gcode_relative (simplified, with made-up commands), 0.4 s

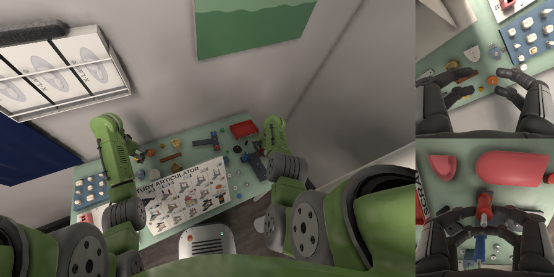R 523 -380 869, 0 0 -100, -93 -36 0, 19, tips 18 -18 131, 18 17 131, -18 7 126, -18 -7 126. L 477 297 1017, 0 0 -100, 26 97 0, 35, tips 18 25 131, 18 -26 130, -18 -26 130, -18 26 131. Base. Head -7 56. Camera 105 -10 1678, 56 -7 -83, -12 -99 0

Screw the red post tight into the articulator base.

T1 G91 G1 X-7.4 Y-4.9 Z-1.6 A0.2 B-0.1 C29.2 S23.2
T1 M100 (thumb) 0.0 -7.7 2.6
T1 M100 (index) 0.0 12.7 5.1
T1 M100 (middle) 0.0 3.8 0.5
T1 M100 (ring) 0.0 -2.7 0.9
T2 G91 G1 X-0.2 Y0.3 Z0.0
